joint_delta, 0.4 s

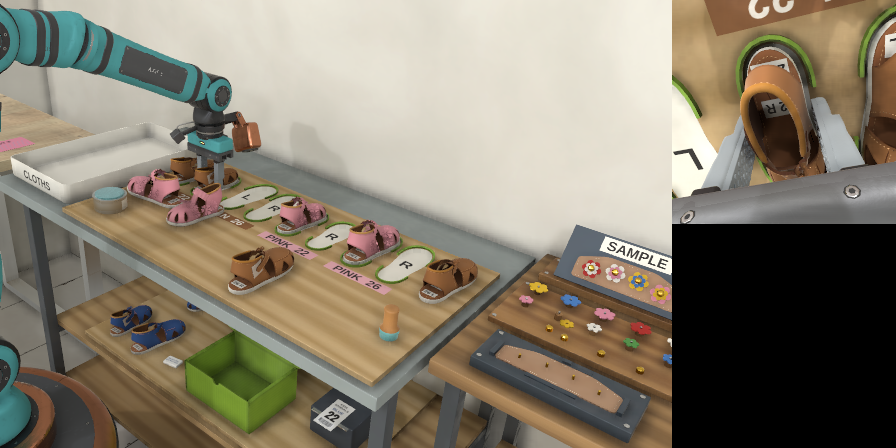R joints -9 6 109 0 65 2, 680 102 31, 0 0 -100, -13 99 0, 43. Base. Camera -169 -1122 675, 65 61 -45, 71 -71 7

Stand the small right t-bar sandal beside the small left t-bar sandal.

R500500500500501500514 B500500500
